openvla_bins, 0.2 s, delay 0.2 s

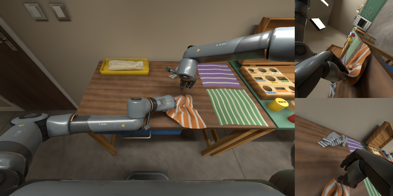R 220 -69 678, 1 61 79, 65 -60 46, 27, tips 16 24 124, 25 69 127, 6 68 126, -14 67 122. L 121 46 595, 35 14 93, -90 32 29, 0, tips 14 -43 124, 24 -50 124, 6 -50 126, -13 -48 121. Base. Head 0 52. Camera 1416, 0 -62 -79

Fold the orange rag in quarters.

140 142 116 128 115 112 136 128 128 128 128 129 128 128 129 128 128 130 128 128 128 128 128 128 128 1 128 128 128 128 128 128 128 128 128 128 128 128 128 128 128 128 128
